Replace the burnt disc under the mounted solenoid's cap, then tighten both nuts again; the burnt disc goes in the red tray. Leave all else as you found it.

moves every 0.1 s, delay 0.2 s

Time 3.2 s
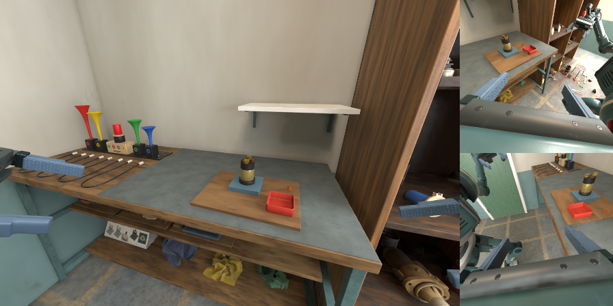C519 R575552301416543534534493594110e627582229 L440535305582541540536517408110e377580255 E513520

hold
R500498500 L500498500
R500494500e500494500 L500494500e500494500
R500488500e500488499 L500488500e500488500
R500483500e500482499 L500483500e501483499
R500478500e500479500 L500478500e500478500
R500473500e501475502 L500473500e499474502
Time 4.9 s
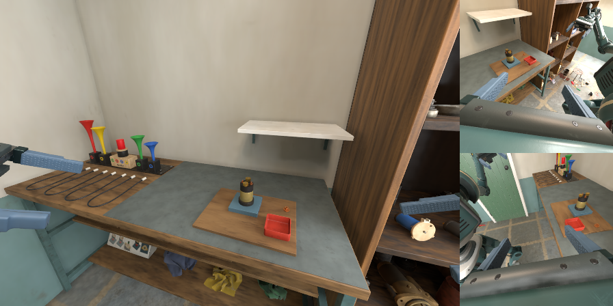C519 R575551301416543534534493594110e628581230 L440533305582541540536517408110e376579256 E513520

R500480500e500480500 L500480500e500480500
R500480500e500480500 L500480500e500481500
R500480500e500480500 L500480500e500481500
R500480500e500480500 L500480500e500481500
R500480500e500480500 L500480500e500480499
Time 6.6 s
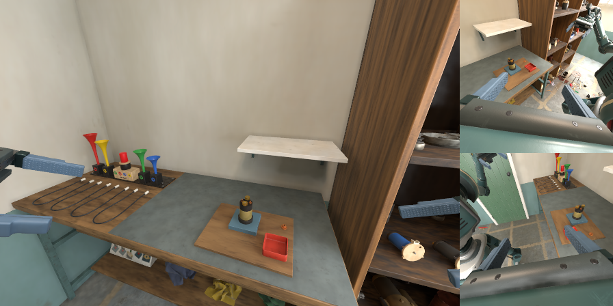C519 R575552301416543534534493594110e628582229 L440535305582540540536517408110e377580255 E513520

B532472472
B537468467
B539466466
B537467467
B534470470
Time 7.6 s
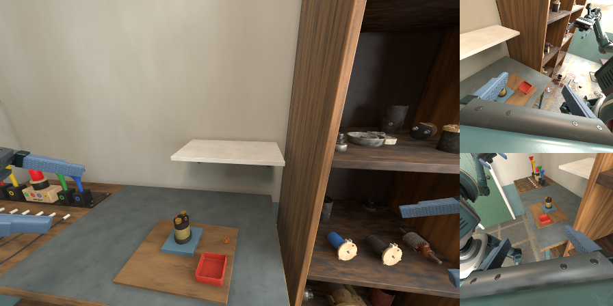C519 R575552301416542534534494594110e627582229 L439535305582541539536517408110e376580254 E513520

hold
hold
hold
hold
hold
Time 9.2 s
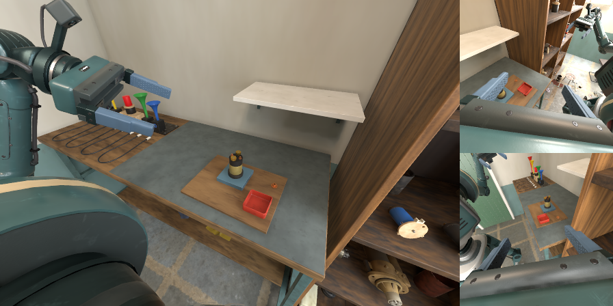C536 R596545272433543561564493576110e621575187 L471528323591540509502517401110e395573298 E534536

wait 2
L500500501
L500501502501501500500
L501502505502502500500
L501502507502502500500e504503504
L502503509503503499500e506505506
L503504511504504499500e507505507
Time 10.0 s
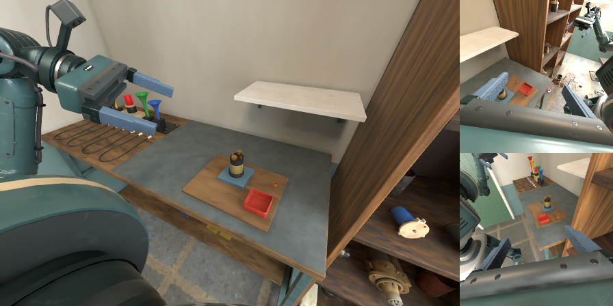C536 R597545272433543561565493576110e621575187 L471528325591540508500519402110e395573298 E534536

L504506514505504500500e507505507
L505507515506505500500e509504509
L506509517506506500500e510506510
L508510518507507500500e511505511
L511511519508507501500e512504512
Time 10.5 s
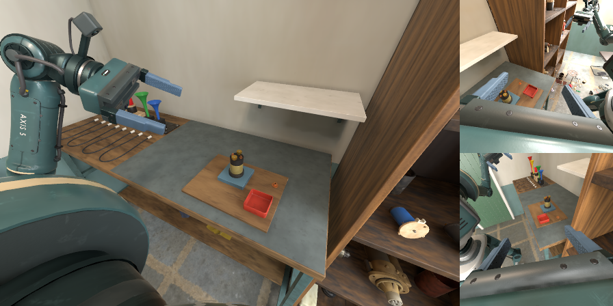C536 R597545272433543561565493576110e621575187 L473532332592539503491528404110e400576303 E534536

L513513519509508501500e514504513
L515515520509509502500e515504515
L518517520510510502500e516503516
L521518520511511503500e517501517
L523519519512512503500e518500517
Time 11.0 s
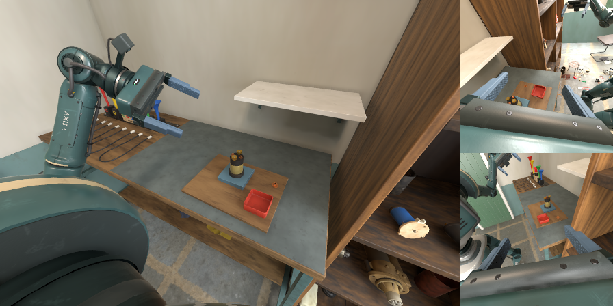C536 R597545272433543561565493576110e621575187 L481539343591542495476542413110e407578310 E534536

L525521518513513504500e519499517
L527523516513514505500e520497518
L529523515514515506500e521495519
L529523513515516506500e520493518
L529524512516517507500e520491518
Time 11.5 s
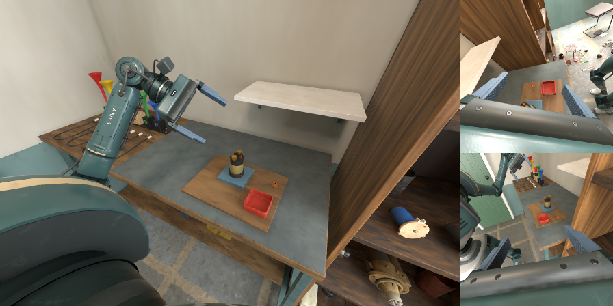C536 R597545272433543561565493576110e621575187 L494550352584551484452557434110e417577320 E534536

L528525511516517508500e520489517
L526525510516517509500e520487517
L523525510516518509500e518486515
L520524510515518510500e520485515
L516523510515518511500e518482514
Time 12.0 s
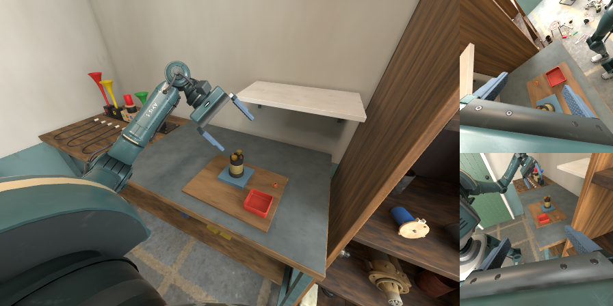C536 R597545272433543561565493576110e621575187 L508563358568569476427562471110e428571329 E534536

L513522511516518511500e517481513
L509520512515518511500e515481511
L506518513515517512500e514480510
L502516514514516512500e514478510
L499513515513516512500e513480508
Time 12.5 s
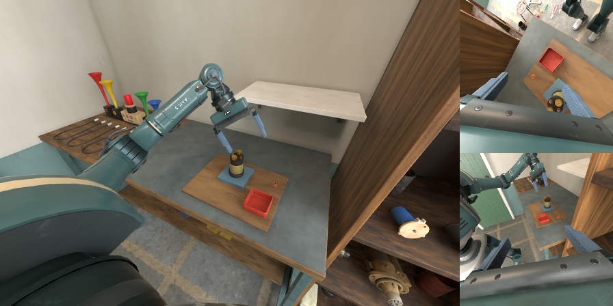C536 R597545272433543561565493576110e621575187 L515574364545587479413548512110e437561336 E534536

L496511516511515512500e513481507
L493508516510513512500e511481506
L492506516510512512500e508482504
L491503515509510511500e506483503
L490502514507509510500e507485503
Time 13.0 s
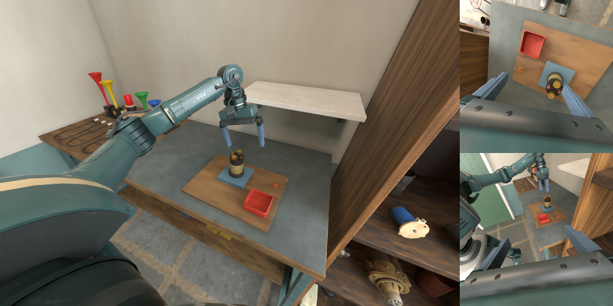C536 R597545272433543561565493576110e621575187 L512580372520597489412522543110e443551339 E534536

L490500513506508509500e505487502
L491500512505507508500e504489501
L493499510504505506500e503490501
L494499508503504505500
L495499505502503503500
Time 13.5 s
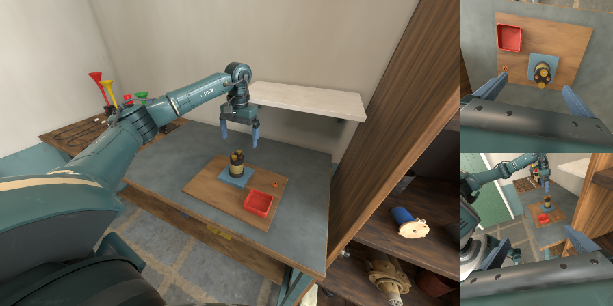C536 R597545272433543561565493576110e621575187 L508580379503600498417504556110e445545340 E534536

L498499503501501502500
hold
L500500500
hold
hold
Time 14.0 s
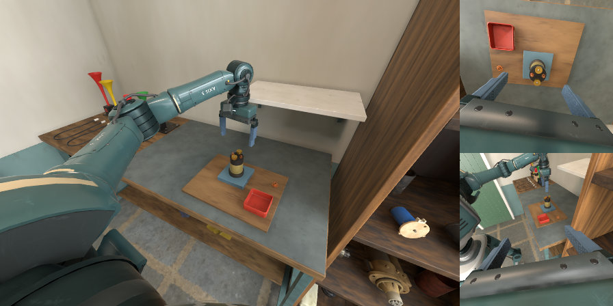C536 R597545272433543561565493576110e621575187 L506579380500600500418500558110e446543340 E534536

hold
L500504500500500500460
L499510500500500500460
L499515501500500500460
L498518501
L499521501
L498522501500501500460
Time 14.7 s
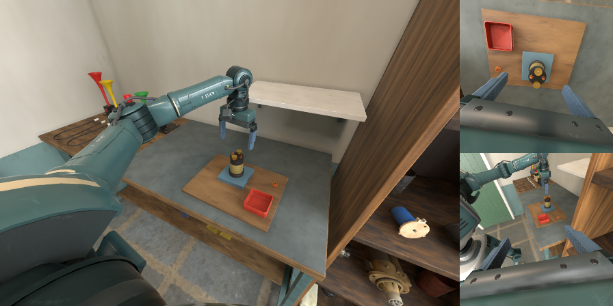C536 R597545272433543561565493576110e621575187 L506585381500600500418500558106e445545340 E534536

L499521501500501500460
L499518500500500500460
L499514500500500499460
L499510500500500500460
L499505501500500500466
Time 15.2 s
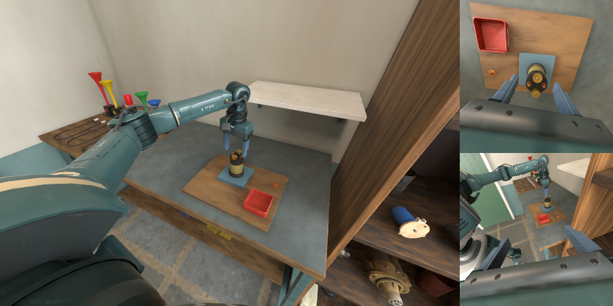C536 R597545272433543561565493576110e621575187 L505594381500600500419500558065e444549339 E534536

L500502500
hold
L500500500
hold
L500504500
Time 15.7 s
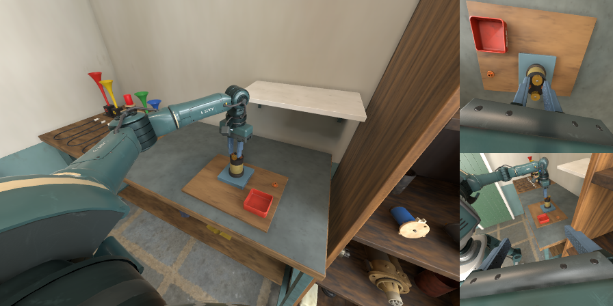C536 R597545272433543561565493576110e621575187 L505596381500600500419500558027e444550339 E534536

L500508500
L499509500
L500507500
L500504500
L500502500
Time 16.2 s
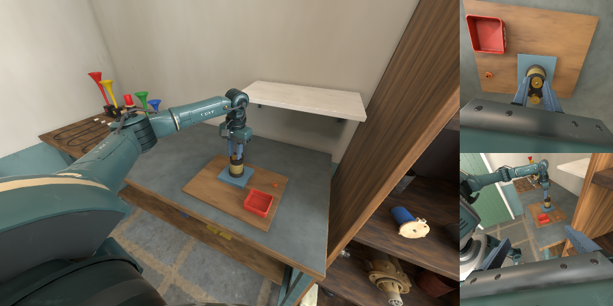C536 R597545272433543561565493576110e621575187 L505599381500600500419500558027e443551339 E534536

hold
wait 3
L500500500500500500473
hold
hold
hold
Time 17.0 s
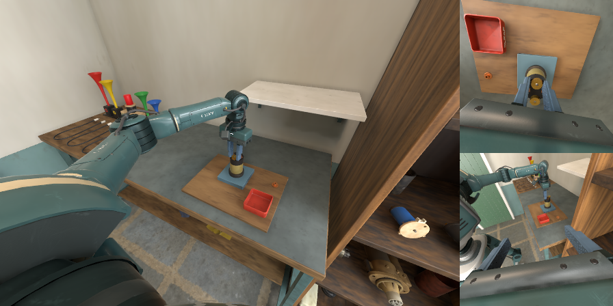C536 R597545272433543561565493576110e621575187 L505600381500600500419500558021e443552339 E534536

L501500500500488500500
L501500500501466500500
L501500500501450500500
L501500500501444500500
L501500500501443500500
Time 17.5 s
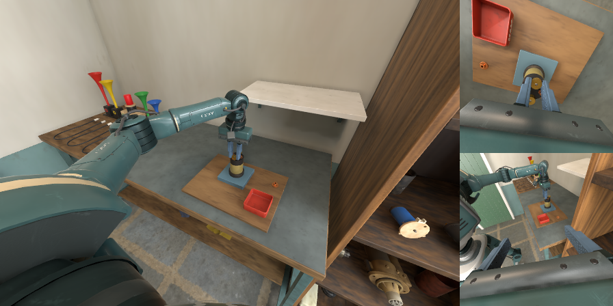C536 R597545272433543561565493576110e621575187 L505600381500600500405500531021e443552339 E534536

L501499500501443500500
L501499500501442500500
L501499500501443499500
L501499500501444499500
L501499500501444499500
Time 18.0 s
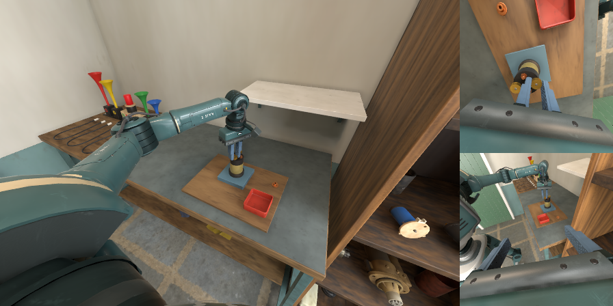C536 R597545272433543561565493576110e621575187 L505600381499600500432500427021e444553339 E534536

L501499500501442499500
L501499500501443499500
L501499500501444500500
L501499500501443500500
L501499500501443500500
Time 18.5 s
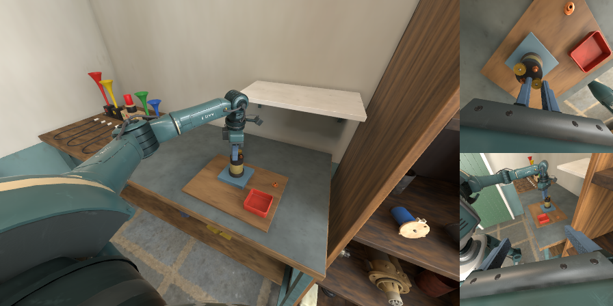C536 R597545272433543561565493576110e621575187 L505600381500600500516500401021e444555339 E534536

L501499500501443500500
L501499500501443500500
L501499500501443500500
L501499500501443500500
L501499500501443500500
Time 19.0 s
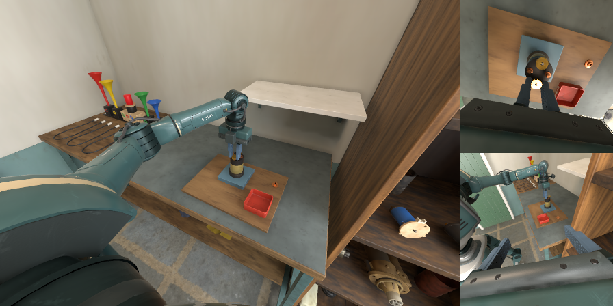C536 R597545272433543561565493576110e621575187 L505600381500600500596500473021e445557338 E534536

L501498500501443500500
L501498500501443500500
L501497500501443500500
L501496500500444500500
L501495500500455499500
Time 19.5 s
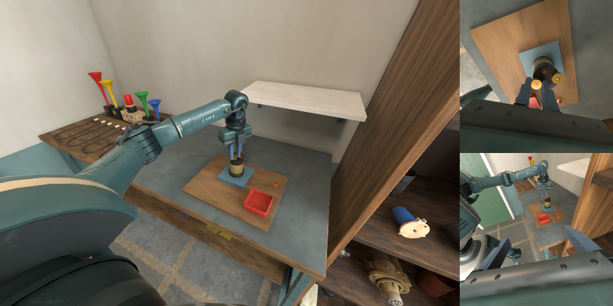C536 R597545272433543561565493576110e621575187 L505600381500600500573500568021e445559338 E534536

L501495500501477499500
hold
hold
L501495500500500500510
L501495500500500500506
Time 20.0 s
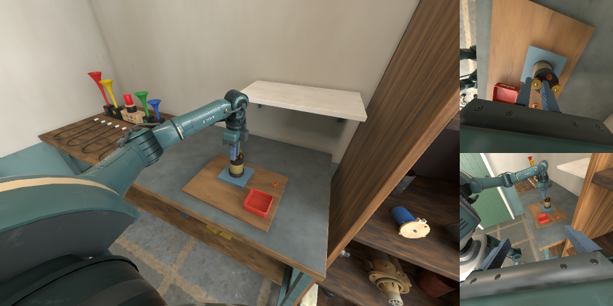C536 R597545272433543561565493576110e621575187 L505600381500600500540500592021e445560337 E534536

hold
hold
L500502500500504500500
L500501500500523500500
L499499500500544500500
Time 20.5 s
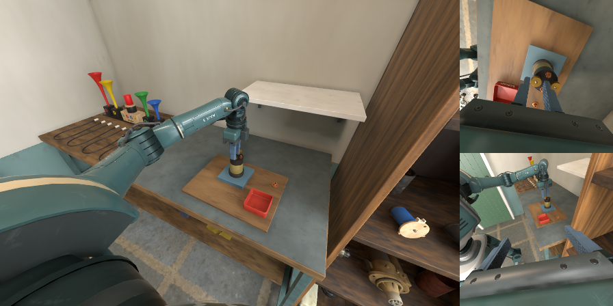C536 R597545272433543561565493576110e621575187 L505599381500600500542500591027e446560338 E534536

L499498500499556500500
L499499500499558501500
L499500500500559501500
L500500500500559500500
L500500500499558500500
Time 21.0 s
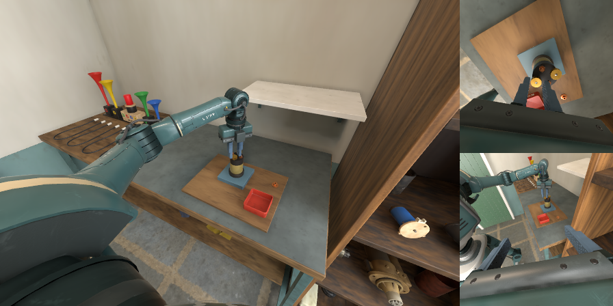C536 R597545272433543561565493576110e621575187 L505598381500600500598500521027e445557338 E534536

L500500500499558500500
L500500500500557500500
L500499500500558500500
L500500500499558500500
L500500500499558500500
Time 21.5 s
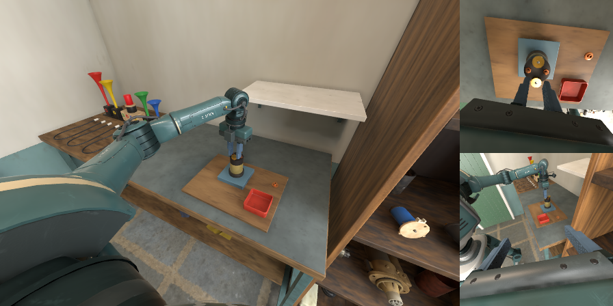C536 R597545272433543561565493576110e621575187 L505598381500600500567500426027e444555339 E534536

L500500500500558500500
L500500500500558500500
L500500500499558500500
L500500500499558500500
L500500500500558500500
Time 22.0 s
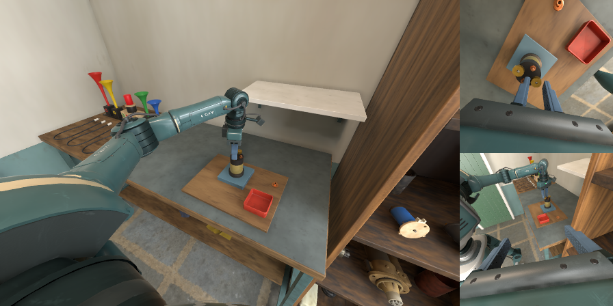C536 R597545272433543561565493576110e621575187 L505598381500600500469500405027e444553339 E534536

L500500500500558500500
L500500500499558500500
L500500500499558501500
L500500500500559500500
L500500500500558500500
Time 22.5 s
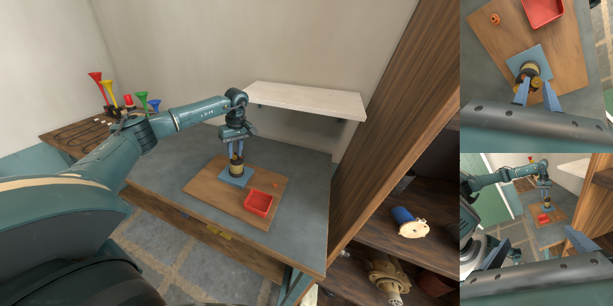C536 R597545272433543561565493576110e621575187 L505598381500600500402500479027e443552339 E534536

L499500500499558500500
L500500500499553500500
L500503500500535500500
L500505500
L500505500
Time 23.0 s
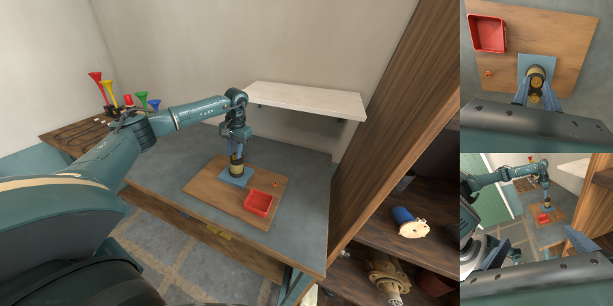C536 R597545272433543561565493576110e621575187 L505598381500600500424500565027e443551339 E534536

L500502500500500500500
hold
hold
L500500500500500500474
hold
hold
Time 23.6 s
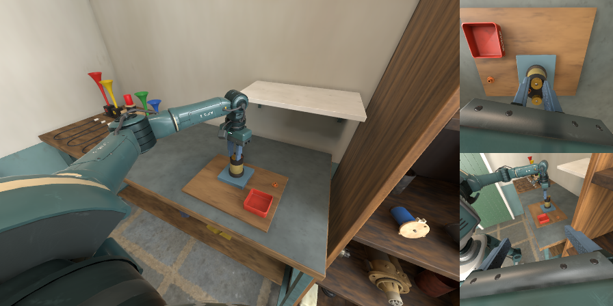C536 R597545272433543561565493576110e621575187 L505600381500600500425500566027e443551339 E534536

hold
L500500500500487500500
L500500500500465500500
L500500500500449500500
L500499500500444500500
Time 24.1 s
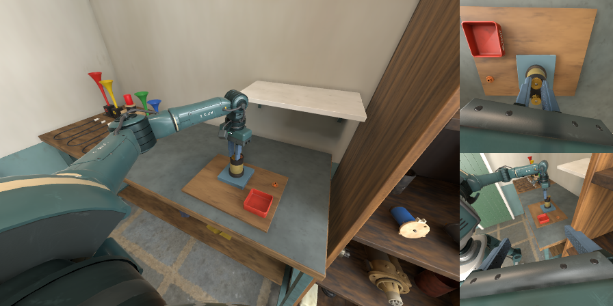C536 R597545272433543561565493576110e621575187 L505600381500600500417500556021e443552339 E534536

L500499500501443500500
L500499500501442500500
L500499500501442500500
L500499500500442500500
L500499500501441500500
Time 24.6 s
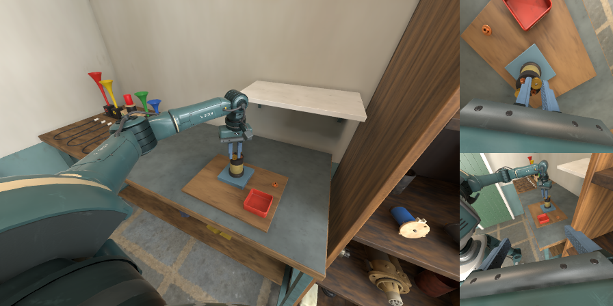C536 R597545272433543561565493576110e621575187 L505600381500600500409500459021e443553339 E534536

L500499500501442500500
L500499500501442500500
L500499500501442499500
L500499500501442499500
L500499500501441500500
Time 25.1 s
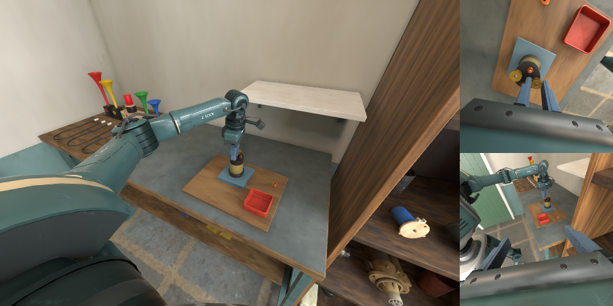C536 R597545272433543561565493576110e621575187 L505600381500600500480500402021e444554339 E534536

L500499500501442500500
L500499500501441500500
L500499500501442500500
L500499500501442501500
L500499500501442501500
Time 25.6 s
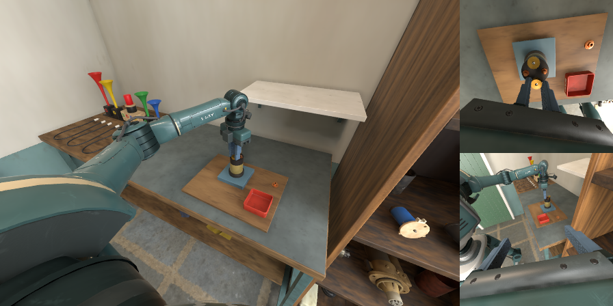C536 R597545272433543561565493576110e621575187 L505600381501600500575499434021e444556338 E534536

L500499500501442500500
L500498500501442500500
L501497500500442500500
L501497500500442500500
L501496500501442500500
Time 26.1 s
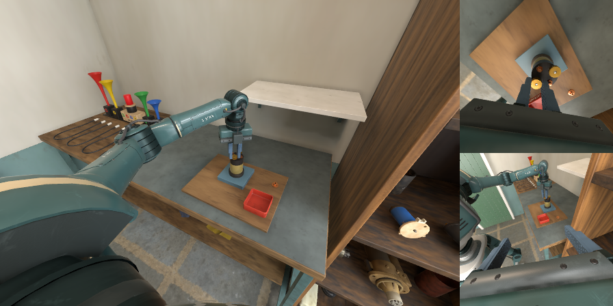C536 R597545272433543561565493576110e621575187 L505600381500600500591500542021e445558338 E534536

L501495500501455500500
L501495500501477500500
hold
hold
hold
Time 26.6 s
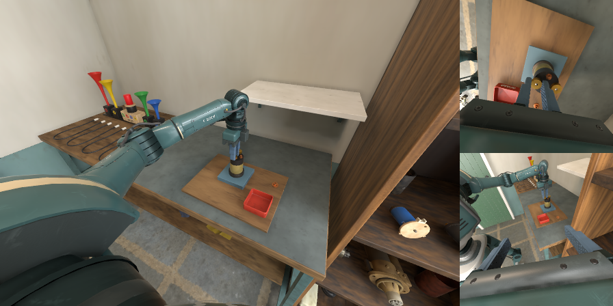C536 R597545272433543561565493576110e621575187 L505600381499600500540500592021e446560338 E534536

L501495500500501499510
L501495500500501499506
hold
hold
L499502500500512500500
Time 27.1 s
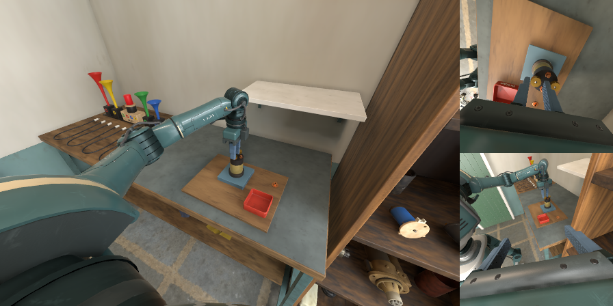C536 R597545272433543561565493576110e621575187 L505598381500600500540500592027e446559338 E534536

L499500500500534500500
L499499500500552501500
L500499500500558501500
L500500500499558500500
L500499500499557500500
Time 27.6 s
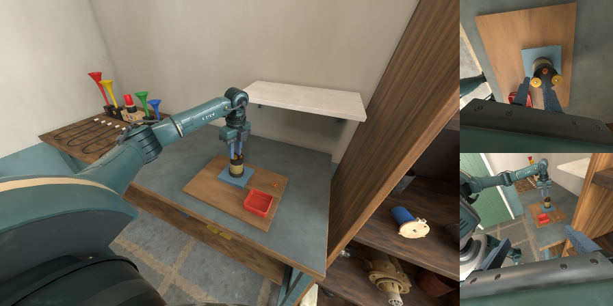C536 R597545272433543561565493576110e621575187 L505598381500600500587500550027e445558338 E534536

L499500500500558500500
L500500499500558500500
L500500499499558500500
L500500500499558500500
L499500501500558500500
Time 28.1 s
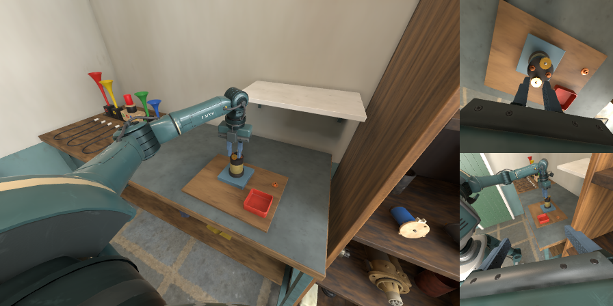C536 R597545272433543561565493576110e621575187 L505598381500600500587500450027e444556339 E534536

L500500500500558500500
L500500500500559500500
L500500500500558500500
L500500500500558500500
L500500500499557501500
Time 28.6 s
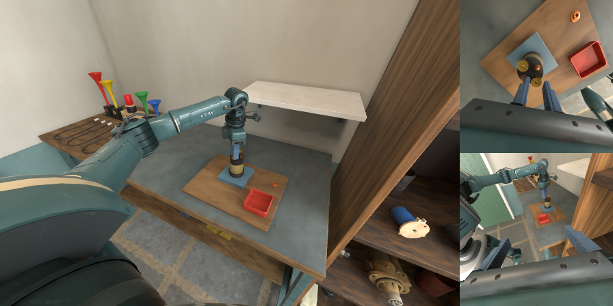C536 R597545272433543561565493576110e621575187 L505598381500600500510500401027e444554339 E534536

L500500500499558501500
L500500500499559500500
L500501500500558500500
L500502500500558500500
L500502500499557500500
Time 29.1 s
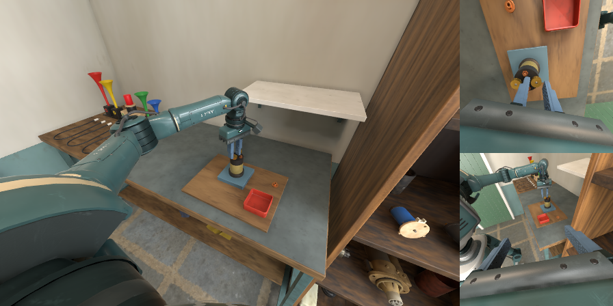C536 R597545272433543561565493576110e621575187 L505598381500600500419500441027e443552339 E534536

L500502500499557500500
L500502500499558500500
L500502500500558500500
L500502500500545500500
L500501500500523500500
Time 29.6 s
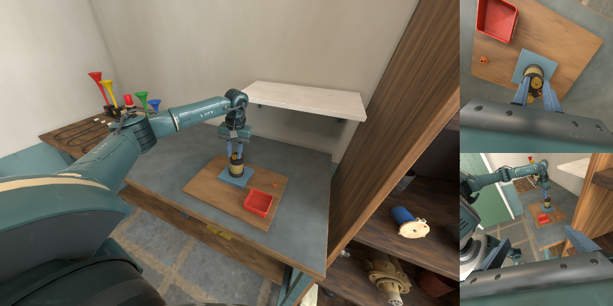C536 R597545272433543561565493576110e621575187 L505599381500600500413500550027e443551339 E534536

L500500500500507500500
hold
hold
L500500500500499500473
hold
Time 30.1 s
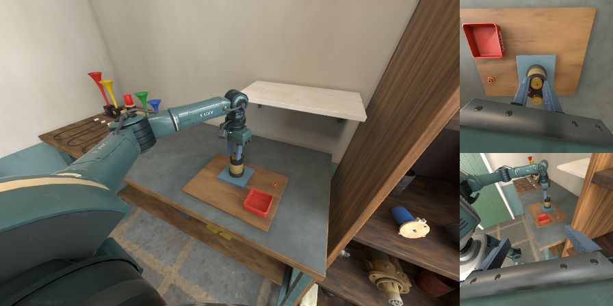C536 R597545272433543561565493576110e621575187 L505599381500600500426500567027e443551339 E534536

hold
L500500500
L500500500500488500500
L500500500500465500500
L500500500500449500500
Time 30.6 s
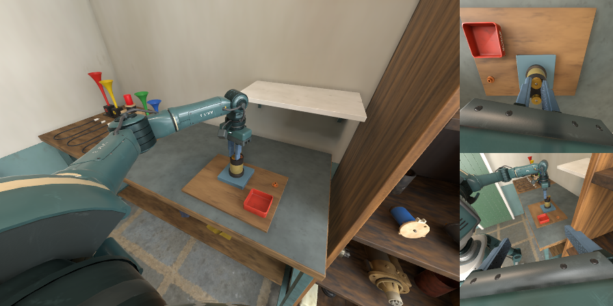C536 R597545272433543561565493576110e621575187 L505599381500600500424500565020e443551339 E534536

L500500500500443500500
L500500500501442500500
L500500500501442500500
L500500500501442500500
L500500500500442500500
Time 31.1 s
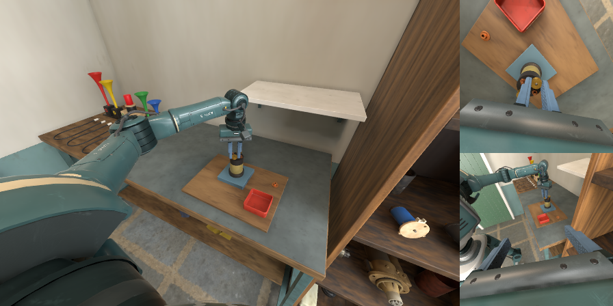C536 R597545272433543561565493576110e621575187 L505599381500600500405500468020e443553339 E534536

L500500500500442500500
L500499500501442500500
L500499500501443500500
L500499500501443500500
L500499500501441500500
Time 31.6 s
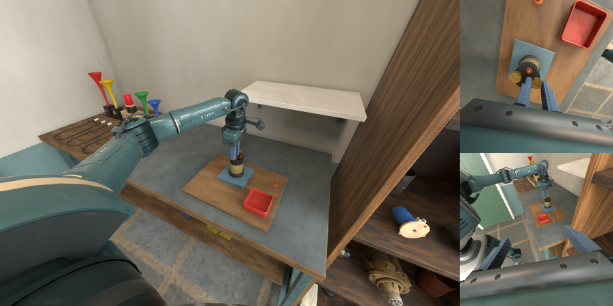C536 R597545272433543561565493576110e621575187 L505599381500600500480500402020e444554339 E534536

L500499500501442500500
L500499500501442500500
L500499500502443500500
L500499500502442500500
L500499500501441500500
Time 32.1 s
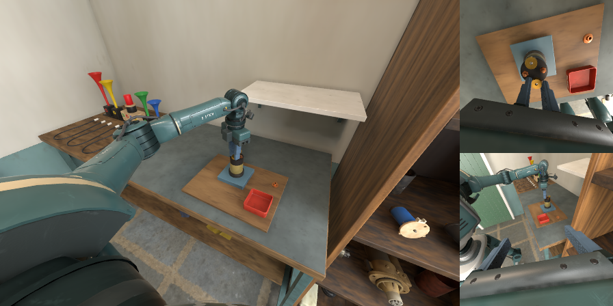C536 R597545272433543561565493576110e621575187 L505599381500600500575499433020e444556338 E534536

L500499500500441500500
L500499500500441500500
L500499500500443500500
L500498500501442500500
L500497500501441500500
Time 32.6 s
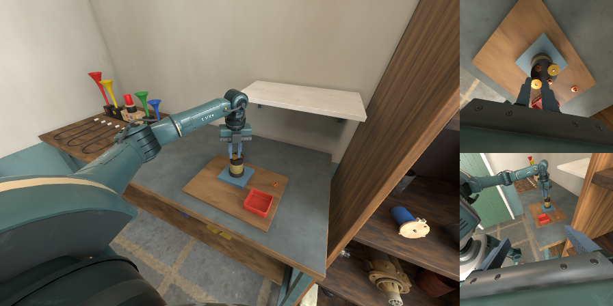C536 R597545272433543561565493576110e621575187 L505599381500600500595500531020e445558338 E534536

L500496500501441500500
L500495500500455500500
L500495500500477500500
hold
hold
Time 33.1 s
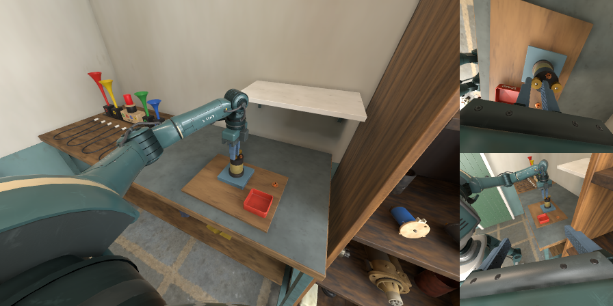C536 R597545272433543561565493576110e621575187 L505599381500600500541500591020e445560338 E534536

L500495500501500500510
L500495500501500500507
L500496500500500500500
L500502499
L500502500499504500500
